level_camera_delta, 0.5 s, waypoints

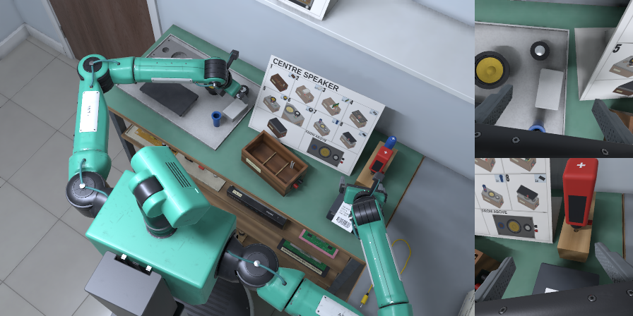R 404 1334 623, 17 65 74, 97 0 -22, 110. L -4 1351 996, 27 91 31, 74 0 -67, 110. Base. Camera 1506, 1 88 47, 100 -1 0

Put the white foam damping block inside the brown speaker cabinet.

R500500500 L500548500501500500469 B500500500
